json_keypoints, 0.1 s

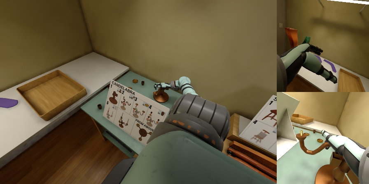R 265 -645 118, 28 52 -81, 96 -18 21, 0, tips 54 80 67, 19 68 88, 4 71 93. L 467 220 618, 68 -58 -44, -69 -71 -14, 81, tips 13 10 103, 18 -89 104, 3 -89 105. Base. Head -54 45. Camera 54 -67 729, 39 -57 -72, -81 -59 2
{"right": {"points": [232.0, -707.0, 215.2, 255.6, -642.7, 116.2, 274.8, -646.4, 120.4], "thumb": [53.8, 80.5, 66.9], "index": [19.3, 67.7, 88.2], "middle": [4.0, 70.8, 93.3]}, "left": {"points": [384.8, 290.5, 670.8, 432.0, 184.8, 611.2, 501.6, 256.1, 624.8], "thumb": [12.7, 10.3, 103.3], "index": [17.8, -89.0, 104.3], "middle": [3.4, -89.5, 105.3]}, "base": [0.0, 0.0, 0.000], "head": [-0.942, 0.785]}

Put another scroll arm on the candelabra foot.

{"right": {"points": [233.3, -707.3, 215.3, 256.8, -643.0, 116.2, 276.0, -646.7, 120.4], "thumb": [53.9, 80.5, 66.8], "index": [19.4, 67.8, 88.1], "middle": [4.0, 71.1, 93.7]}, "left": {"points": [384.7, 290.5, 670.7, 431.9, 184.7, 611.3, 501.5, 256.1, 624.8]}, "base": [0.0, -0.1, 0.000]}
